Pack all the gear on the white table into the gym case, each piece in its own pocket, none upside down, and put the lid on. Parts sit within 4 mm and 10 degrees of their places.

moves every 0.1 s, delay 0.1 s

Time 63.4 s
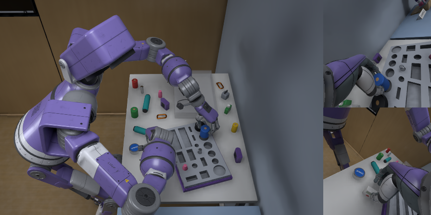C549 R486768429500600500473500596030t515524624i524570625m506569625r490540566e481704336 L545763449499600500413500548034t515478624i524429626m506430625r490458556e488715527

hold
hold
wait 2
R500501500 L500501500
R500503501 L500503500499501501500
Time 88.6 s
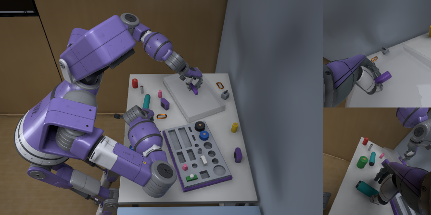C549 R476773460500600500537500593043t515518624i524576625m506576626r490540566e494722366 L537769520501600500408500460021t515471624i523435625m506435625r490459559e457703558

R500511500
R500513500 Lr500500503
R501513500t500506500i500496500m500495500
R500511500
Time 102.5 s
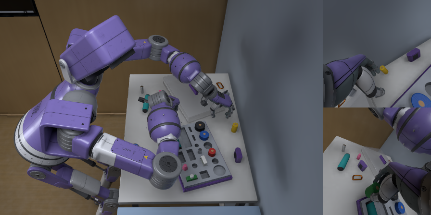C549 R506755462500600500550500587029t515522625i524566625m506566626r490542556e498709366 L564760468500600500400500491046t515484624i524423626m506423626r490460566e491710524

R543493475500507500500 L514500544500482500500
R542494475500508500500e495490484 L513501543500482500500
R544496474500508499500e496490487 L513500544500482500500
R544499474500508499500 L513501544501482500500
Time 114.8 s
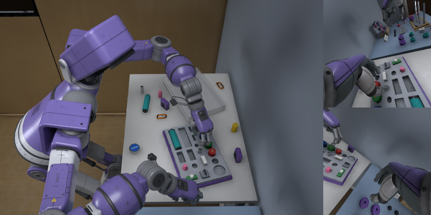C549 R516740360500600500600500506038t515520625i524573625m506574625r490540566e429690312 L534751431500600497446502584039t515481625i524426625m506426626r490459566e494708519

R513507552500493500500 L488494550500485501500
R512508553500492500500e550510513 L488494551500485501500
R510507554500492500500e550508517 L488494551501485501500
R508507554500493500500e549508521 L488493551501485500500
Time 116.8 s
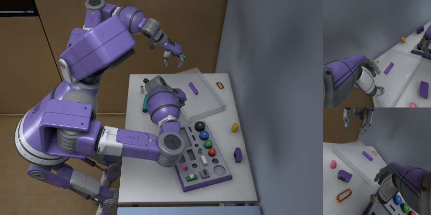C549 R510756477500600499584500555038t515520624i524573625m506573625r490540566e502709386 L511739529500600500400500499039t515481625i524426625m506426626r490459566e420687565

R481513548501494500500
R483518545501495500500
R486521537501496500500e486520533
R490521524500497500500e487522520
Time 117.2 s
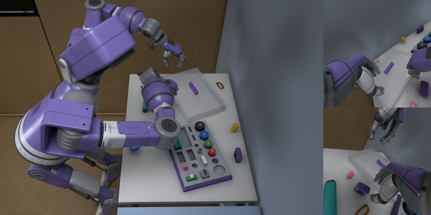C549 R502762498500600500579500561038t515520624i524573625m506573625r490540566e499714406 L511739529500600500400500500039t515481625i524426625m506426626r490459566e420687565

R496518511e490520508
R499511503e493516501
Re495511498
hold
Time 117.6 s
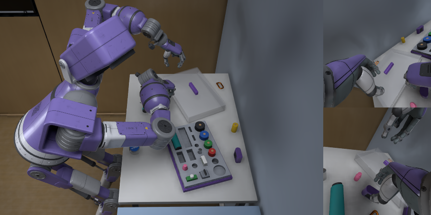C549 R500769503500600499578500563038t515520624i524573625m506573625r490540566e494722412 L511739529500600500400500500039t515481625i524426625m506426626r490459566e420687565

hold
hold
hold
R501504499
R501508499
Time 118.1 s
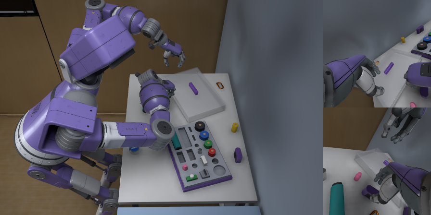C549 R500769503500600500578500563038t515520624i524573625m506573625r490540566e494723412 L511739529500600500400500500039t515481625i524426625m506426626r490459566e420687565

R500511500500499500500
R500512500t500503500i500497500m500497500
R500511500t500505500i500495500m500495500
R500508500t500505500i500495500m500495500e495510499
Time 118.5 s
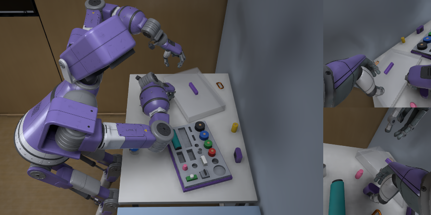C549 R500774502500600499577500564036t515521624i524572625m506572625r490540566e493726412 L511739529500600500400500500039t515481625i524426625m506426626r490459566e420687565

R500505500t500505500i500495500m500495500e494511499
R500503500t500504500i500495500m500495500e495509499
R500501500t500504500i500495500m500495500
Rt500504500i500495500m500495500
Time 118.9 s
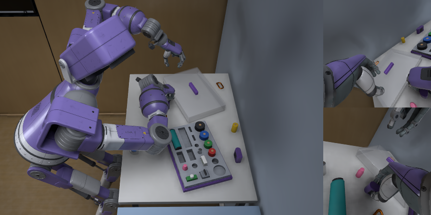C549 R500776502500600500577500564024t515527624i524566626m506565625r490540566e491729411 L511739529500600500400500500039t515481625i524426625m506426626r490459566e420687565

Rt500499500i500494500m500494500
Rt500503499i500498499m500498499
Rt501509498i499497499m500497498r500500498
Rt501515496i499497498m500497497r500500497
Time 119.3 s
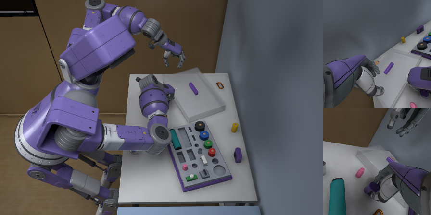C549 R500776502500600500577500564021t515526625i524562626m506562626r490540566e491730411 L511739529500600500400500500039t515481625i524426625m506426626r490459566e420687565

R500499500 L501500499i499499500
R500491499i499494498m499494498r500500497 L506502494500503500500
R501482495500501500500t501511497r500500497 L513503488501506499500
R504477482500503500500 L522505479502510498500
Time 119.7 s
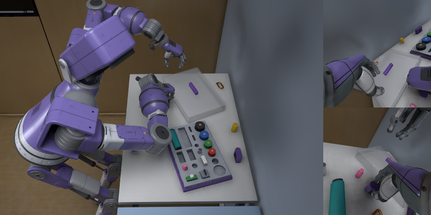C549 R500773502500600500577500563020t515529624i524564625m506564625r490540562e491729411 L513739527500600500400500503040t515481625i523426625m506426626r490459566e422687565

R507476468500505500500r500500497 L529508472503514498500
R510480458500506500500 L533509468503517498500
R511485453500507500500m500494498r500501497e508495459 L534509467503518498500e545514492
R510490450500507500500e506495457 L535509467504517497500e544512489
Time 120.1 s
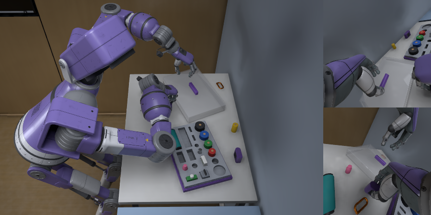C549 R504764487501600500582499557020t515529624i523563625m506563625r490540559e495727401 L526742515503600504403502525040t515481625i523426625m506426626r490459566e437693564

R510492449499507500500e502497455 L535508466504517497500
R511495450499507501500r500501499e498498456 L534509466503517497500
R511495450500508501500e495496455 L535509467503517497500
R510496450500508500500e493495455 L534509468503517497500
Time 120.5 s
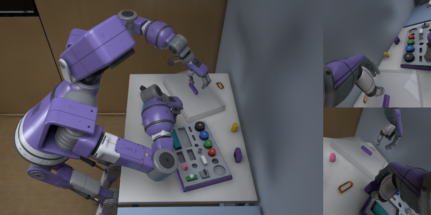C549 R508760465500600500588500548020t515529624i523563625m506563625r490542557e496726381 L541747500509599508413504549040t515481625i523426625m506426626r490459566e457698558

R511497450499507500500r499501499 L534508467503517497500
R511498450499507500500 L534509467503517498500
R510499450500507500500 L534510467503517498500
R510501451500507501500e480491456 L534511468503517497500
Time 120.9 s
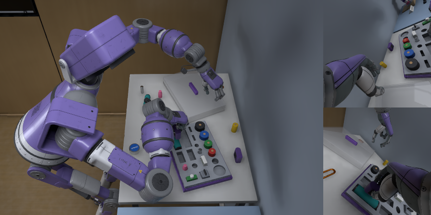C549 R513759443501600500593499537020t515529624i523563625m506563625r489543556e491724361 L557750486514599509429503570040t515481625i523426625m506426626r490459566e474703547

R510504453499507501500e479490460 L534512468503518497500
R508508463499506500500e480494469 L534514468504517497500
R506512473500504500500 L534517469503516497500
R504513485500502500500 L530521472503515497500
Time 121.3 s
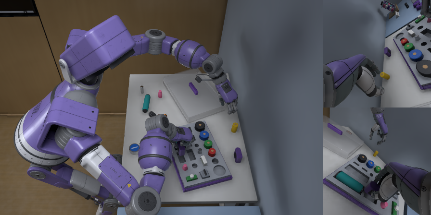C549 R517761424500600500596500528020t515529624i523563625m506563625r489543556e481720344 L572756471520598510450501587040t515481625i523426625m506426626r490459566e489706530

R502510495 L524524478503512497500
R500506499 L515522487502508498500
L507518495
L502510499
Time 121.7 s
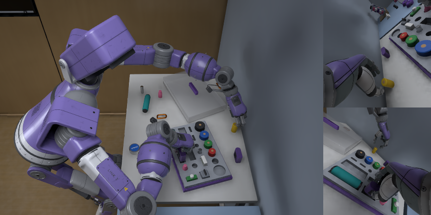C549 R517765422500600500596500527020t515529624i523563625m506563625r489543556e478721340 L581766463524597509465500594040t515481625i523426625m506426626r490459566e497711512

R500500501
hold
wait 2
R499501500 L500501500
R499503500499500498500 L500504500
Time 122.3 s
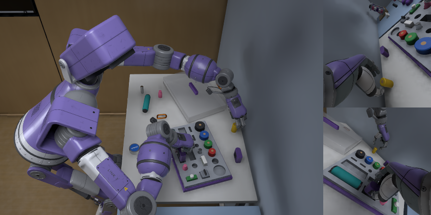C549 R517765422500600500596500527020t515529624i523563625m506563625r489543556e478721340 L582767463524597509465500594040t515481625i523426625m506426626r490459566e497712510

R499505500 L500506500
R499505501500500499500 L501506500
R500506501 L500506500
R500506500 L500506500
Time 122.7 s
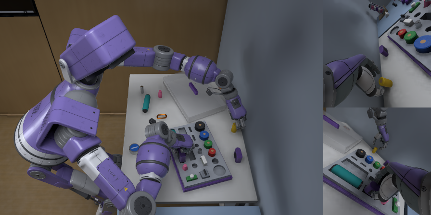C549 R517767422502600499596498527020t515529624i523563625m506563625r489543556e477723341 L582769463524597509465500594040t515481625i523426625m506426626r490459566e497713509

R500505500 L500506500
R500505500 L500505500
R500505500t500511497 L500505500
R500505500 L500506500
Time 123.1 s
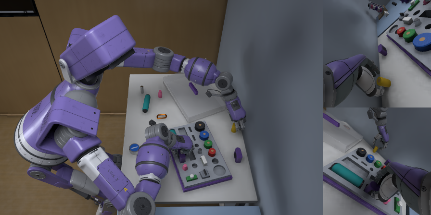C549 R517770422502600499596498528020t515529624i523563625m506563625r489543556e477724341 L582772463524597509465500593040t515481625i523426625m506426626r490459566e497714508

R500506500 L500506500t500495500i500505500m500506500
R500506500 L500506500
R500505500t500506499i500497499m500497499 L500504500t500495500m500506500
R500505500t501500500i500501500m500499500 L500502500t500495500i500505500m500506500
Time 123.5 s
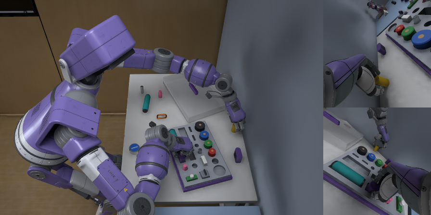C549 R517772422502600499596498527020t515529624i523563625m506563625r489543556e476725341 L582774463524597509464500593033t515477625i523429625m506430626r490459566e497715508

R500504500t500499500m500501500 Lt500495500i500505500m500506500
R500502500t500499500i500502500m500502500 Li500505500m500506500
Rt500498500i500502500m500503500 Lt500495500i500505500m500506500
Rt500497500i500503500m500503500 Lt500500499i500505500m500501499
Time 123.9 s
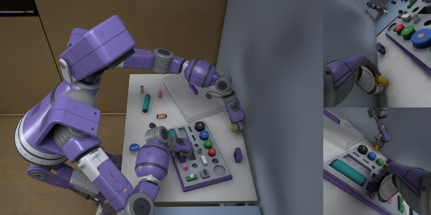C549 R517774422502600499596498528023t515527624i524565625m506565626r489543556e476726341 L582775463524597509465500593022t515473625i523435625m506436626r490459566e497716507

Rt500497500i500504500m500504500 Li500505500
Rm500504500r500498505 Lt500495498i500501499m500504498
Rr501497506 Lt501489498i500502499m500506498r500500498
R500496500i500501500r501497507 L500495500t501491499i500500499m500504499r500500497
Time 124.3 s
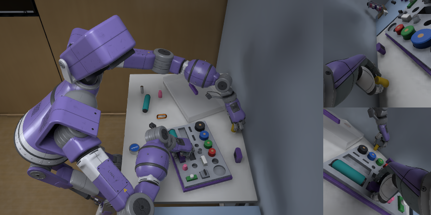C549 R517774422502600499596498527030t515524624i524569625m506569626r489542556e476726341 L582775463524597509465500594021t515474624i524438626m506437625r490459566e497716507

R500488500r501499506 L499486499t501491499i500502499m500504499
R500477495e504486495 L496476493500497500500i499503499m500505498r500500497e501486512
R499468487500501500500e501479488 L490468483500493500500t500491498i499504499m499506498r500500497
R498469476500503501500 L483470471500488500500t500490498m499507498
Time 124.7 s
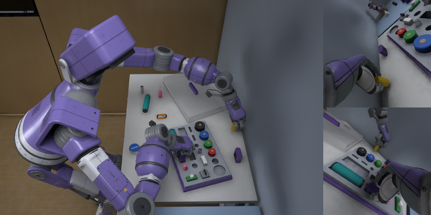C549 R517768421502600499596498528031t515524624i524570625m506570626r490540565e477723340 L581769461524597510463500593019t516471625i524436625m507437626r490459563e497712510

R498476464500504501500 L477480462500484500500t500489497i499505499r500500497
R498484456500505501500r500500501 L474489458499482500500t500488497
R498489452500505500500 L474490455499481500500m500507497r500499497
R497493451500505500500 L474491456499481501500
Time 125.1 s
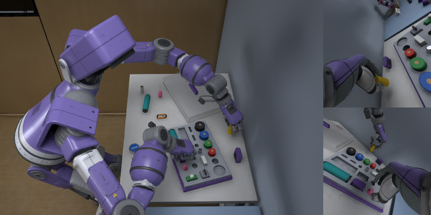C549 R516757407501600499598499522031t515524624i524570625m506570626r490540566e469713329 L572760446522596515444500583019t516471625i523437625m506438626r490459559e497706513

R497494450500505501500 L474491455499481501500r500499498
R497495453500505501500 L475493457500481500500
R498496456500505501500 L475497458500482500500r500499499e507499462
R498497462500504501500 L479506464500485500500
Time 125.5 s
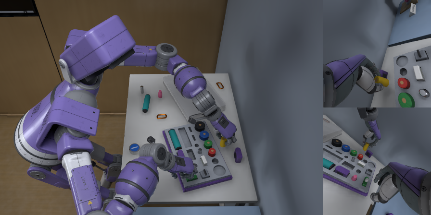C549 R515754385501600499599499514031t515524624i524570625m506570626r490540566e450703317 L560756427516597520423500563019t516471625i523437625m506438626r490458557e501706501

R499497472500503500500 L486517476500490500500
R500498484500502500500 L493522488500494500500
R500499494500501500500 L498518496
L499511499
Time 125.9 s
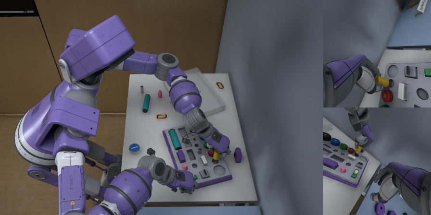C549 R514753373500600500600500510031t515524624i524570625m506570626r490540566e440696314 L553762416513597523413500550019t516471625i523437625m506438626r490457556e501709489

L500504500
hold
hold
hold
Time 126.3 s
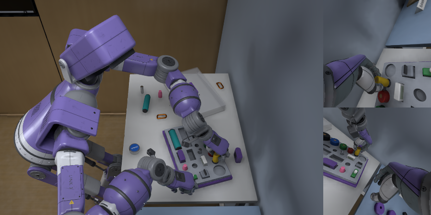C549 R514753372500600500600500509031t515524624i524570625m506570626r490540566e439696314 L553765416513597523413500549019t516471625i523437625m506438626r490457556e501711489

hold
L500501500500500501500t499488497
L501504500499500503500
L501505500
L501505500500500501500
L500505500
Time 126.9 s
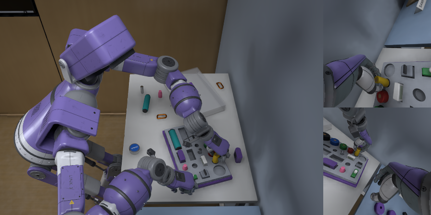C549 R514753372500600500600500509031t515524624i524570625m506570626r490540566e439696314 L553766416510597522413498549019t515471625i523437625m506438626r490457556e501712488

L500506500
L500506500
L500505500
L500505500
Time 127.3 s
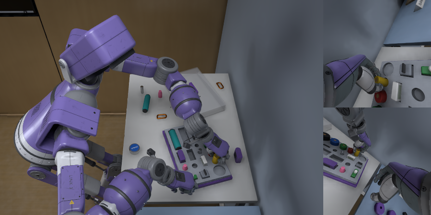C549 R514753372500600500600500509031t515524624i524570625m506570626r490540566e439696314 L553769416510597522413498549019t515471625i523437625m506438626r490457556e500713488

L500506500
L500506500m500508497
L500505500
L500505500t500494498i500502499m500504498
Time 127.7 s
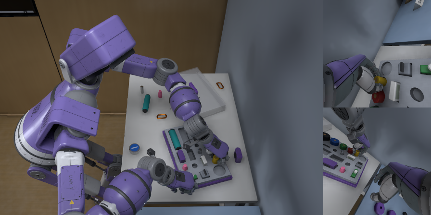C549 R514753372500600500600500509031t515524624i524570625m506570626r490540566e439696314 L553771416510597522413498549019t515471625i523437625m506438626r490457556e500714488

L500505500t500499500i500499500m499500500
L500504500t500501500m500499500
Lt500501500i500498500m500498500
Lt500502500i500498500m500498500
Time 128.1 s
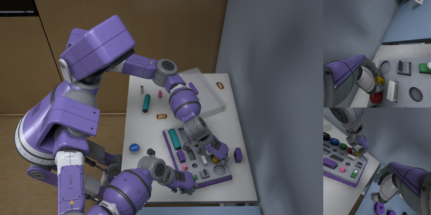C549 R514753372500600500600500509031t515524624i524570625m506570626r490540566e439696314 L553773416510597522413498549021t515473625i523436625m506437626r490457556e500715487

Lt500503500i500497500m500497500
Lt500506500i500494500m500492500r500501504
Lt500504500m500493500r500501505
Lm500496499r500501505
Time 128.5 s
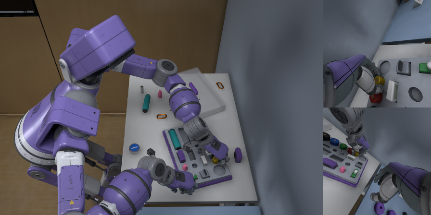C549 R514753372500600500600500509031t515524624i524570625m506570626r490540566e439696314 L553773416510597522413498549028t515476625i523433625m506433626r490458557e500716487

Lt500500499r500501505
R500501500 L500498500t500499500r500501505
R500506500 L500490500e503492501
R500511500 L499480501e504487504
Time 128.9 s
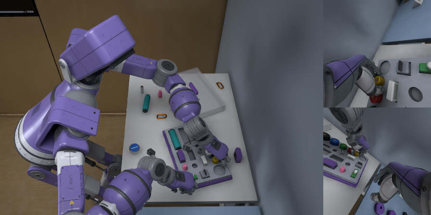C549 R514753372500600500600500509031t515524624i524570625m506570626r490540566e439696314 L553773416510597522413498549034t515478624i523429625m506429625r490459564e500715487

R500513500 L497469507500499500500e504484511
R500512501 L494464516499497500500e503483520
R500507501 L489470530498496500500e500487533
L485479541498495500500e495494544
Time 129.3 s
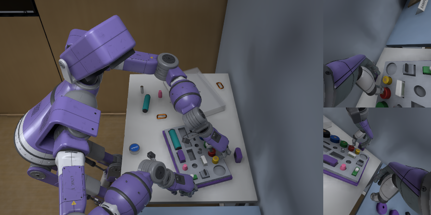C549 R514758372500600500600500510031t515524624i524570625m506570626r490540566e440697314 L552761419510597521412499548033t515477625i523429625m506429625r490459565e501709492

L484488545498494500500e491497546
L485493541498494500500e489498541
L488496533498495500500e490499531
L492498522499497500500
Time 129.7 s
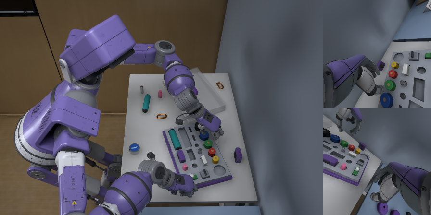C549 R514759373500600500600500509031t515524624i524570625m506570626r490540566e440698314 L545754437509598519409501540033t515477625i523429625m506429625r490459566e498707511

L496499510
L499500503
hold
hold
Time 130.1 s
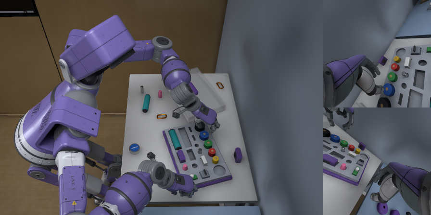C549 R514759372500600500600500509031t515524624i524570625m506570626r490540566e440698314 L543753443509598518408502538033t515477625i523429625m506429625r490459566e496707517

hold
B500503500
B501507500
B502512500
B503517500
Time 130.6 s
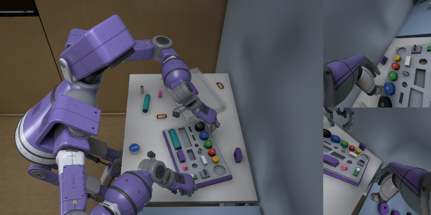C549 R514759374500600500600500509031t515524624i524570625m506570626r490540566e440698315 L543753445509598518408501538033t515477625i523429625m506429625r490459566e496707518

B504521500
B504524500
B504527500
B505531500
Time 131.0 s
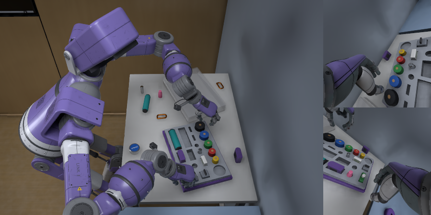C549 R516759384500600500600500509031t515524624i524570625m506570626r490540566e442698324 L545754454509598518408501538033t515477625i523429625m506429625r490459566e497707527

B506534500
B506535500
R500500500 B506536500
B505536501
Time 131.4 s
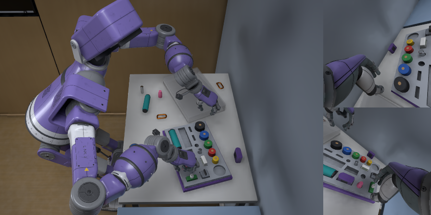C549 R518759399500600500600500509031t515524624i524570625m506570626r490540566e444698338 L547754470509598518408501538033t515477625i523429625m506429625r490459566e500707541

B505537501
B506537500
B506535500
B506533500
